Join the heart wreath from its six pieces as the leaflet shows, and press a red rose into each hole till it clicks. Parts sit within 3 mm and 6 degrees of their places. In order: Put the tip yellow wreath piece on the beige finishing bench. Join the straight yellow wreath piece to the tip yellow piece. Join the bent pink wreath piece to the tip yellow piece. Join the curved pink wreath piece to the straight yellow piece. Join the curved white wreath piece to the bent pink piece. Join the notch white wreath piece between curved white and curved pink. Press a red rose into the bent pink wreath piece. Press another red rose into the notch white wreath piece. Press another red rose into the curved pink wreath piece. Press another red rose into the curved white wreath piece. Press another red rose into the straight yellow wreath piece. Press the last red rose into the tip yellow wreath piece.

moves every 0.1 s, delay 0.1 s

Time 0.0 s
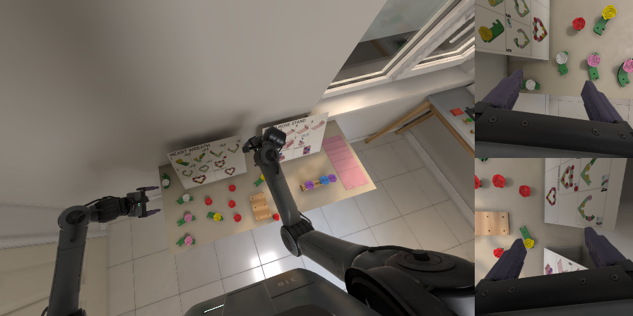C569 R518686324470595508453479586094e551650236 L406699274533590529512526404094e394632182

hold
B500505500
B501518500
B502531500
B503535500
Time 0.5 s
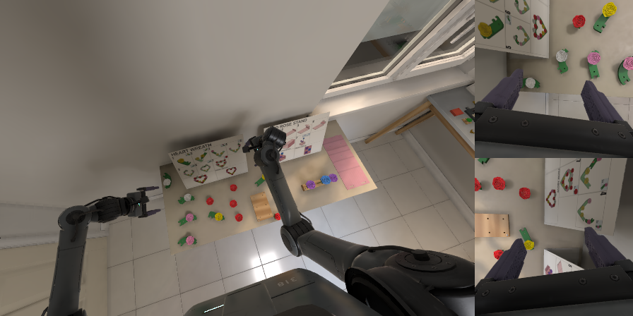C569 R516683324470595507452479585094e550648238 L404697273533590529512526404094e394629182

B502529500
B501514500
hold
hold
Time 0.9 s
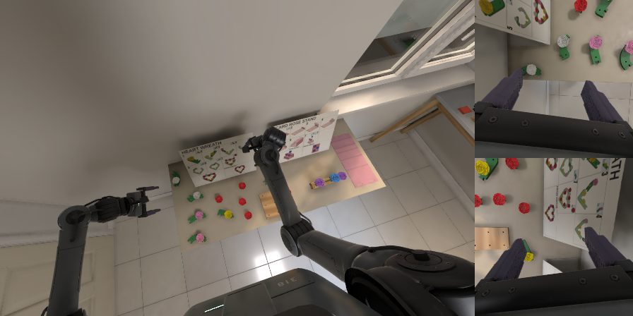C569 R523681323470595507452479585094e557645236 L411693271533590529513526404094e401627180

hold
hold
hold
hold
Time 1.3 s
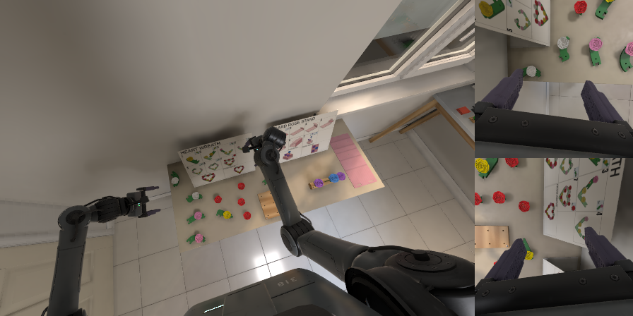C569 R518685325470595507453479586094e551649238 L406697275533590529512527404094e393630183

hold
R499497504502497499500
R497492510505493497500
R494485516509488495500
R491479521513483492500
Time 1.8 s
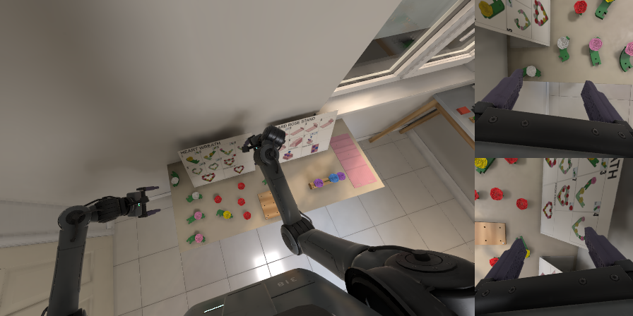C569 R517683327472596510448477582094e551649239 L406697275533590529512526404094e393630183

R488474527517478489500
R485469530520473487500
R480464530522469485500
R476462527524466481500
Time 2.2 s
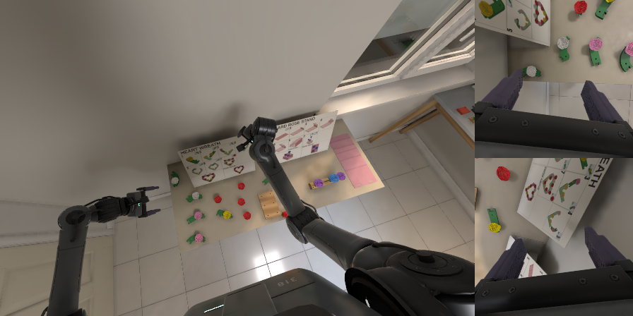C569 R512672338482595526420470553094e557647249 L406697275533590529512527404094e393630183

R474462524525462478500
R472464520526459475500
R470470514526457472500
R471479508525455469500
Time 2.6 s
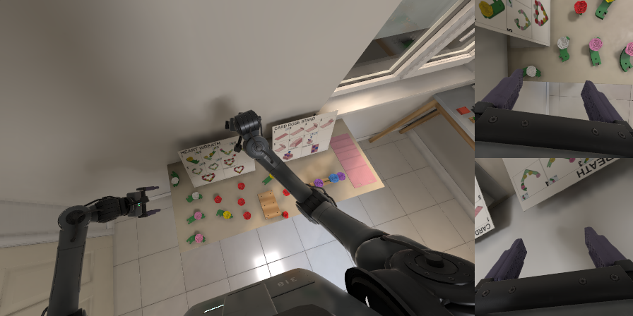C569 R500655349490584553401494491094e567642264 L406697275533590529512527404094e393630183

R474489502524453466500e531477531
R480502495521452463500e535473529
R490517490518452461500
R501531486514453460500
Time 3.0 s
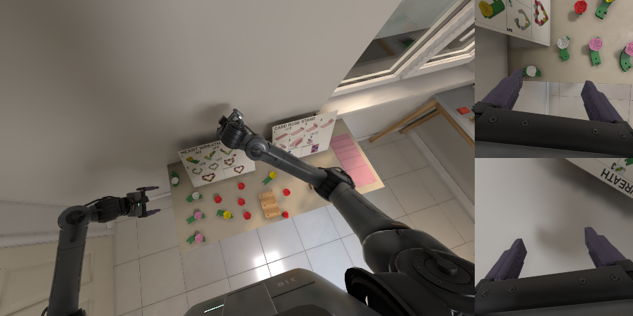C569 R488649347485567573442554438094e580630275 L405696271533590529512527404094e393629179

R516542483510454460500e536470517
R532549480505457461500e537467515
R548553479501461462500e535468509
R559553477497465464500e532469505
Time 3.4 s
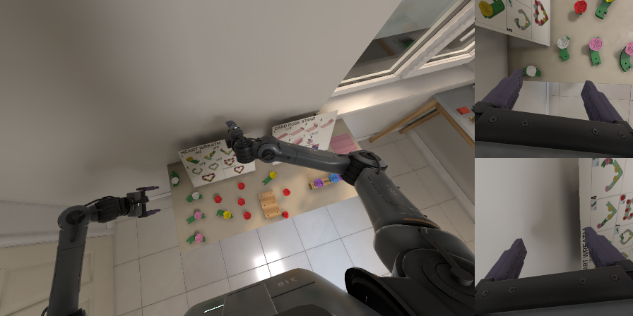C569 R495666340475568569531573440094e596615284 L405696271533590529512527404094e393629179

R568550476493469466500e530471502
R573543477491474470500e527473500
R572535476489479474500e524477498
R567527476489483478500e520481496
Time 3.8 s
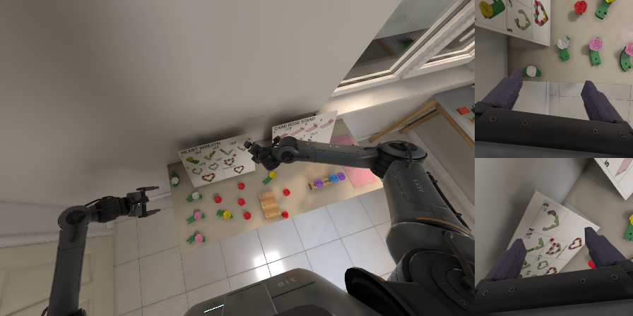C569 R525689333485583553586538465094e610603288 L406698275533590529512527404094e393630183

R560520477489486482500e517482496
R550514481490490486500e513486497
R537509486493493490500e508491497
R522506490495496493500
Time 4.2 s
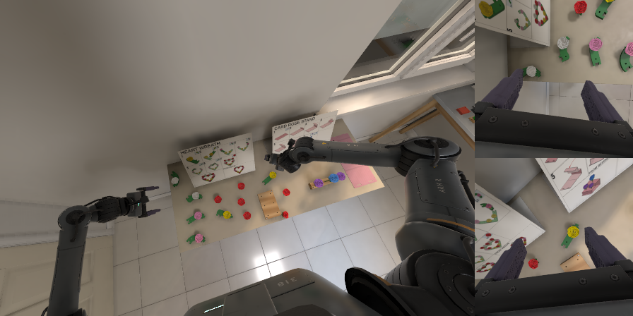C569 R552698323500593537598507482094e618595286 L406698275533590529512527404094e393630183

R510503495
R502501499
hold
R500500500500500500500
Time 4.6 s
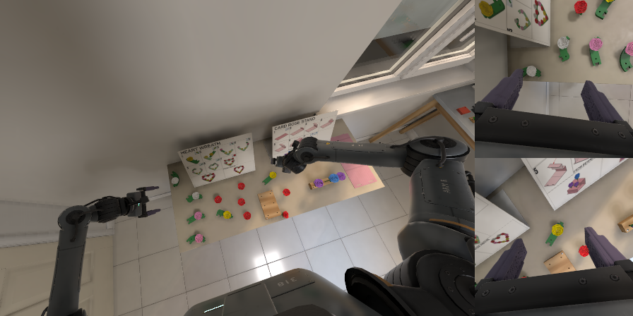C569 R559700320505594533599500486094e620594285 L406697275533590529512526404094e393630183

hold
L506500499499498500472
L516502497498495500500e502501493
L525503495498493500500e510507491
L529503494498492500500e536527494
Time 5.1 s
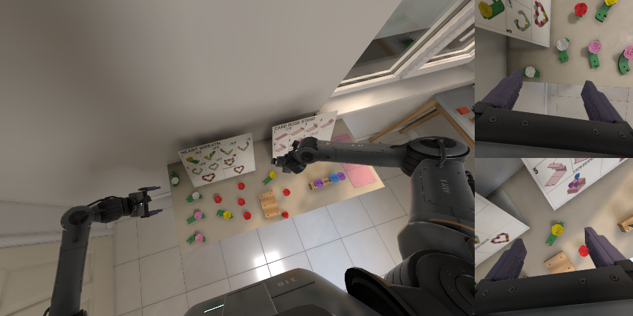C569 R559700320505594533599500486094e620594285 L409698274532590529515525404094e394631182

L529504494498492500500e557538499
L519504496498494500500e544526501
L506502498e518509502
hold
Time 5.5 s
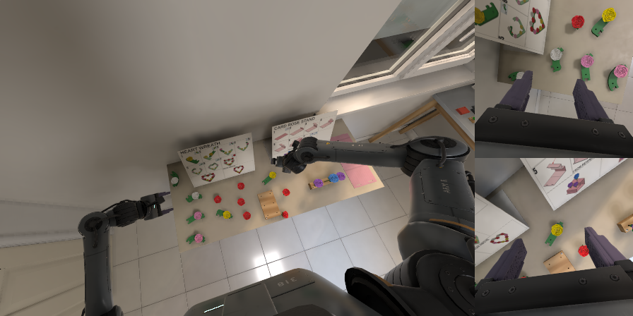C569 R558699317505594533599500486094e619593282 L420698268529591530526522406066e411641177

hold
R500500500
L500500501503508503500e490494497
L500500501509527509500e465479493
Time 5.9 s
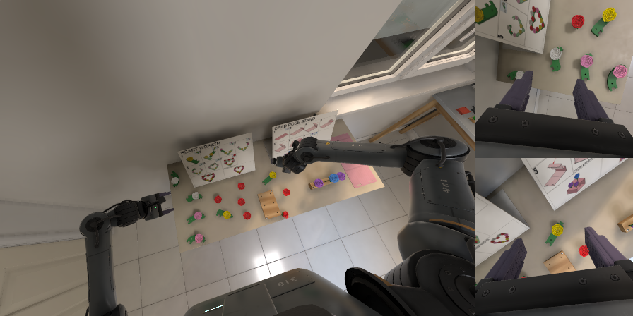C569 R558700320505594533599500486094e620594285 L420699272529591529526522406066e412643180

L500500500513542513500e454470493
L499499499515548515500
L500499499515549515500
L501500500515548515500
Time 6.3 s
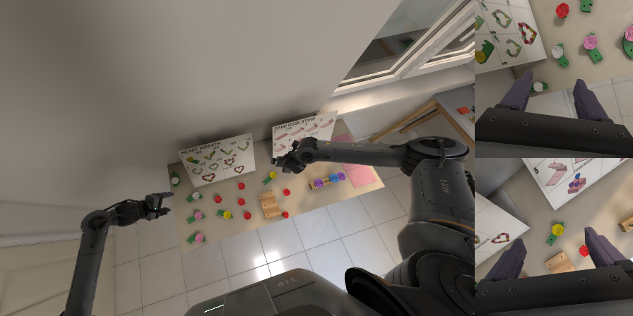C569 R558700320505594533599500486094e620594285 L420699272529591529468538413066e398633178

L500500500516548515500
L500500500516548515500
L500500500515548516500
L500499501515548516500
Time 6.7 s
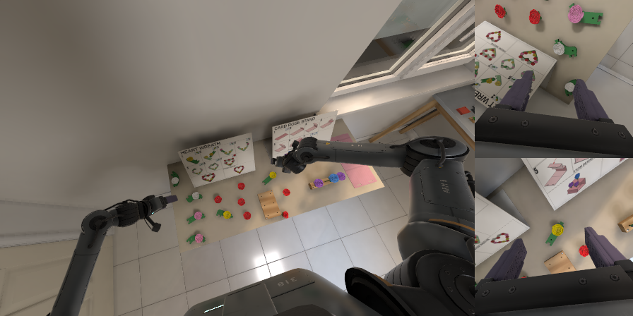C569 R558700320505594533599500486094e620594285 L420700272529591529412538470066e391628178

L500500500515548515500
L500500499515548515500
L499500500516548516500
L500500500516549516500
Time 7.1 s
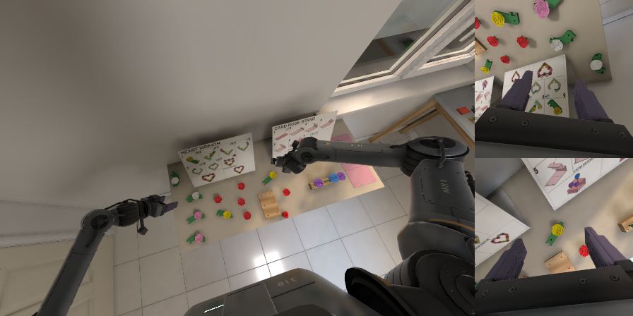C569 R558700320505594533599500486094e620594285 L420699272529591529412513546066e386622180

L500500500515548516500
L500499500515548515500
L500499500515548515500
L500500500515548516500
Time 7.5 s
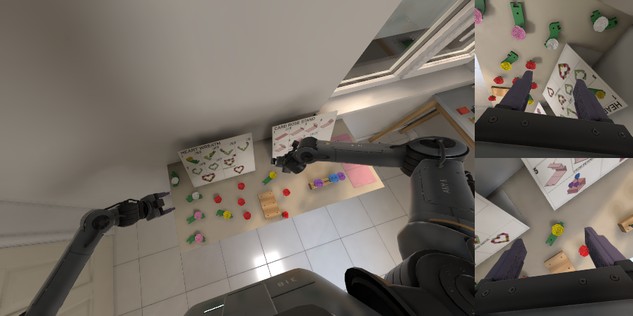C569 R558700320505594533599500486094e620594285 L420699272529591529468480593066e381617182

L500500500513540513500
L500500500507521507500
L500500500502506502500
hold
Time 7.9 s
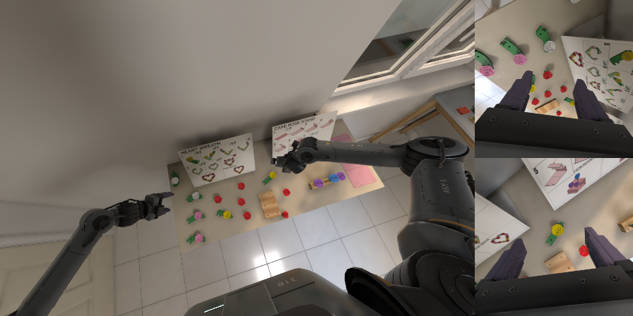C569 R558700320505594533599500486094e620594285 L420699272529591529525463589066e379614183

hold
L500500500
L504501500500501500500
L511503501501505501500
L520504502502509502500e503506508
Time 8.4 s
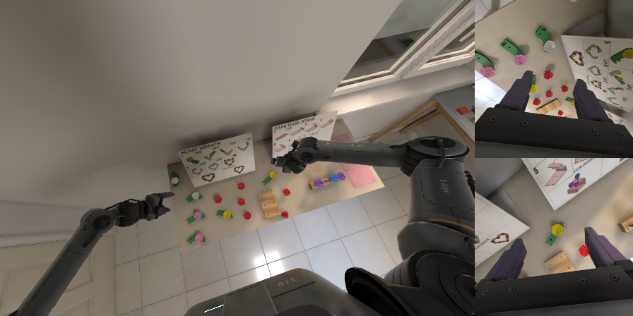C569 R558700320505594533599500486094e620594285 L421700272529591529527463589066e379614183

L529505503503513503500e504507513
L536506503504517504500e505508516
L543506502505521505500e507510520
L548505501506525506500e508510523
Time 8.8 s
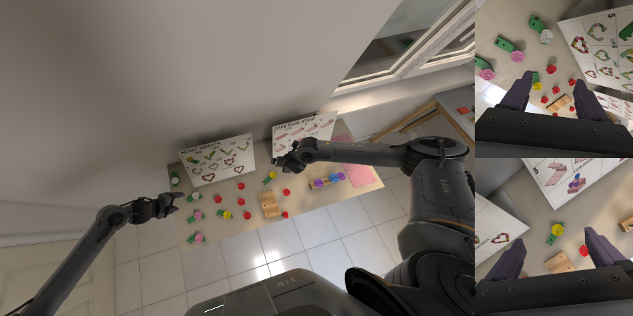C569 R558700320505594533599500486094e620594285 L433702273530591527546461580066e381617189

L552504499507528507500e509509526
L553503497508530508500e510507529
L552502494509531509500e510506531
L549501491510532509500e510504532
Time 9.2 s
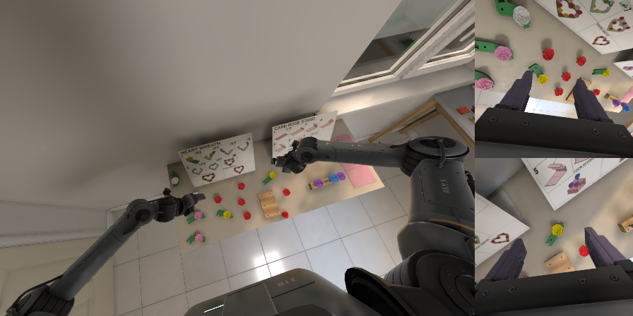C569 R558700320505594533599500486094e620594285 L456704272531592524578461549066e385621201

L545501489510533510500e511501533
L539500487510533511500e511499533
L531501485509532511500e511497532
L524501484508530511500e510495529
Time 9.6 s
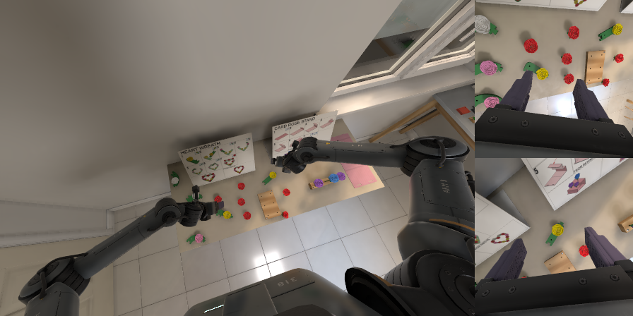C569 R558700321505594533599500486094e620594285 L476704268529593523596471498066e390622215

L517501486508527511500e509493526
L511502487507524510500e508493523
L507502488506520509500e506494520
L504502491505516507500e505495515
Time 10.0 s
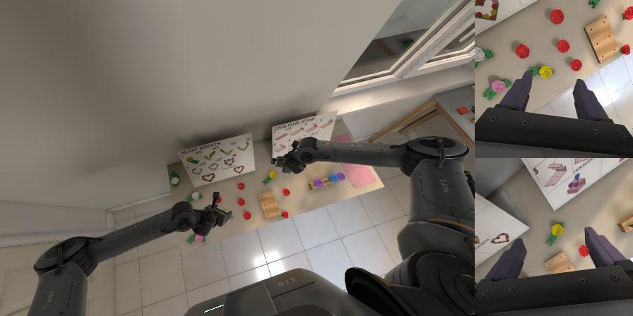C569 R558700320505594533599500486094e620594285 L484705261523594524589490455066e394620227

L502501494503511505500e504496511
L500501496501506503500e502497506
hold
L500500500
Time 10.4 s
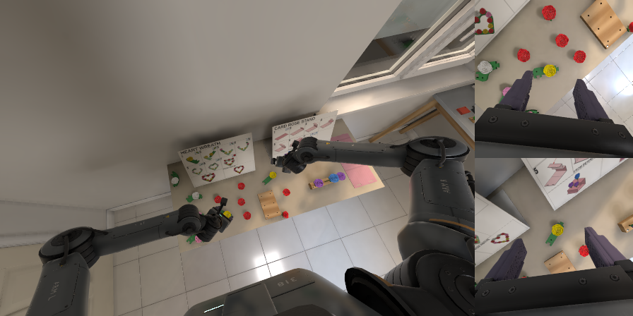C569 R558700320505594533599500486094e620594285 L485705258519595525579500439066e396618232

L500500500500500500500
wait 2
R500502500e500502500 L500503500e500503500
R500508500e500507500 L500508500e500508500
R500514500e500514500 L500514500e500514500
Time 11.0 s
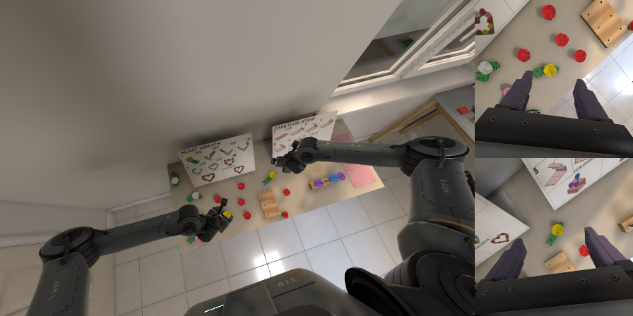C569 R558700320505594533599500486094e620595285 L485706258519595525579500439066e396618232

R500519500e500518500 L500519500e500518500
R500523500e499521500 L500523500e500520500
R500523500e499521500 L500523500e500520500
R500521499e500520500 L500520500e500520500
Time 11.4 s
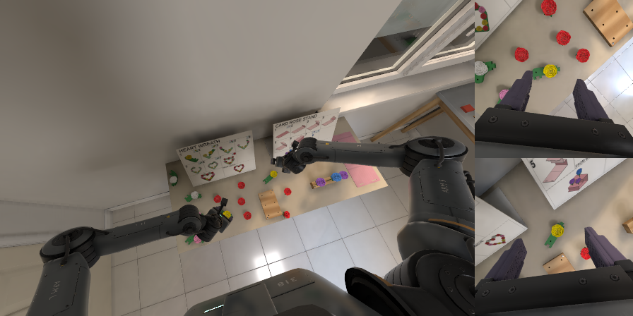C569 R558702321505594533599500486094e619595286 L484707259519595525579500439066e395618233

R500521500e500520500 L501520500e500520500
R500519500e500519500 L500519500e500520500
R500519500e501519500 L500519499e499520500
R501520500e501520500 L500520500e499520500
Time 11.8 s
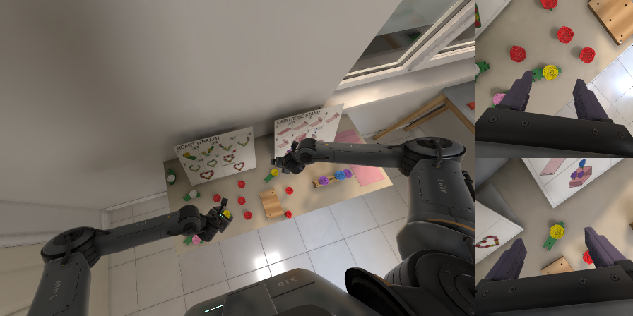C569 R557702321504594533599500487094e618595287 L485708258519595525580500440066e396618231

R501520500e500520499 L500521500e500520500
R500518500e500519500 L500519500e500519500
R500518500e500519500 L500518500e499519500
R500520500e500520500 L500520500e500520500
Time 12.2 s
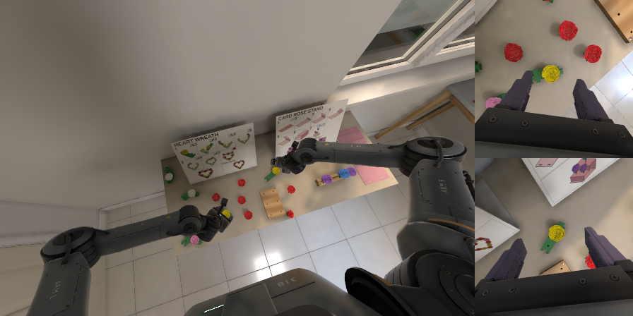C569 R557702322505594533599500485094e618595287 L483708260519595525579500438066e394619235

R500521500e500521500 L500521500e500520500
R500520500e500520500 L500519500e500520500
R500519500e500520500 L500519500e499520500
R500518500e500520500 L500519500e499520500
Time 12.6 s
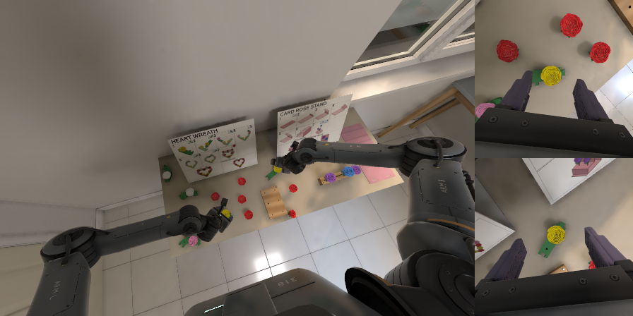C569 R559702319504594533599500486094e620595285 L486708256519595525580500439066e397619230

R500515500e501518500 L500515500e499519500
R500510500e501513500 L500509500e499514501
L500504501
hold
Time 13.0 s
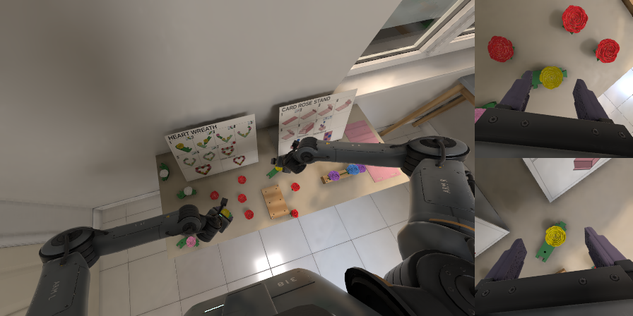C569 R556701322505594533599500486094e617595287 L482707259519595525579500439066e393619234

hold
hold
hold
L500508501500496500500
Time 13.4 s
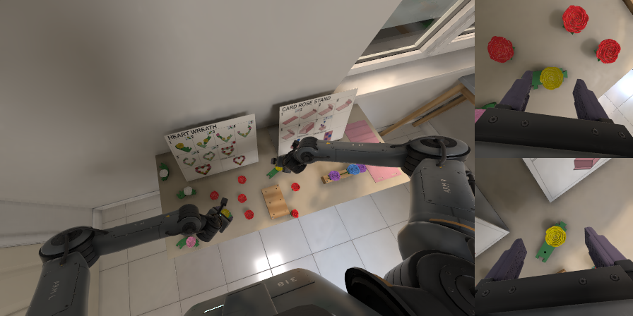C569 R556700319505594533599500486094e617594284 L482706257519595525579500439066e393618232

L500516502500493500500
L501520502500494500500
L500521502
L500519500500499500500
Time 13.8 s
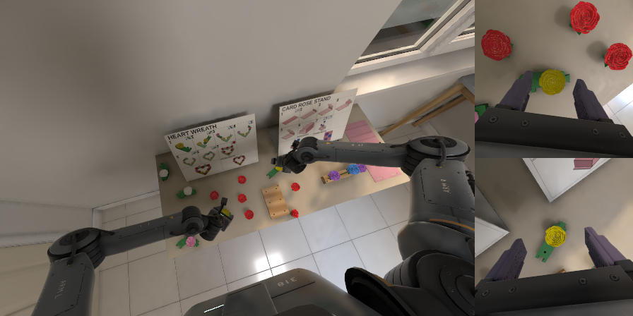C569 R556700319505594533599500486094e617595284 L482713258517595526584500445066e395621231

L500515500
L500510500
L500505500
hold
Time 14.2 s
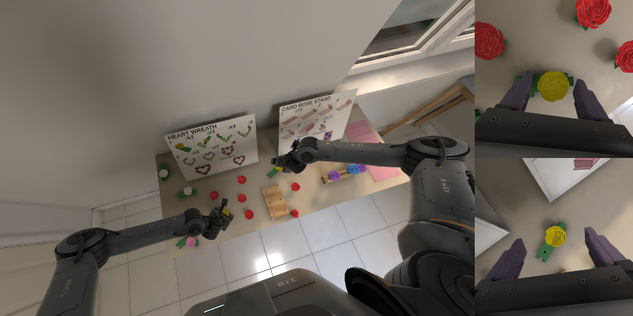C569 R556700319505594533599500486094e617595284 L482719258517595526584500446066e397623230

hold
L500500500500500500460
L499500500500500500460
L500500500500500500460
L500500500
L500500500500499500460
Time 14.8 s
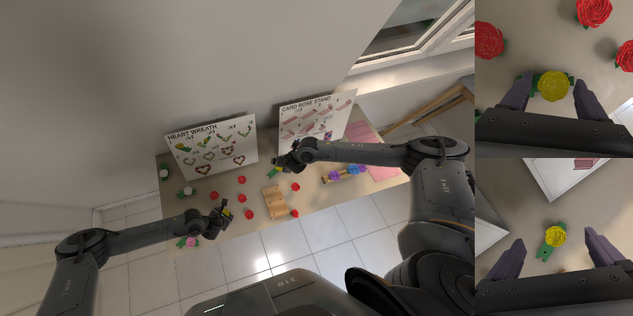C569 R555700319505594533599500486094e617595284 L482719258517595526584500445063e397623230

L500500500500499500460
L500500500500500500490
L500500500500501500490
L500499500500500500490
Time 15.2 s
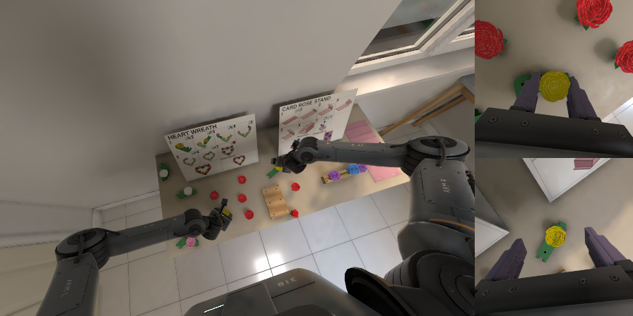C569 R555700319505594533599500486094e617595284 L482719258517595526584500446044e397623230

L500492500500498500500
L499484501500495500500
L497481502500490500500
L496480503500485500500
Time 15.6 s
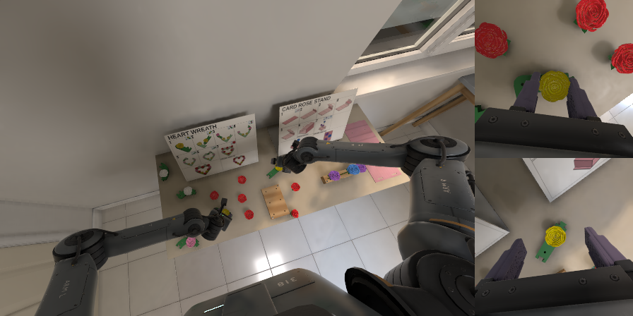C569 R556700319505594533599500486094e617595284 L482715258516595527586500449044e396622230

L492482506500483500500
L488485510500483500500
L485489512500483500500
L483493513500483500500
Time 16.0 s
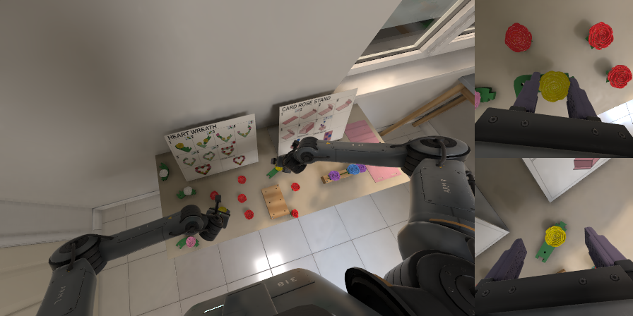C569 R555700319505594533599500486094e617595284 L478707261510595530596500471044e395624226

L483496513500483501500
L482499514500483501500
L482500515500483500500
L482500514500483500500
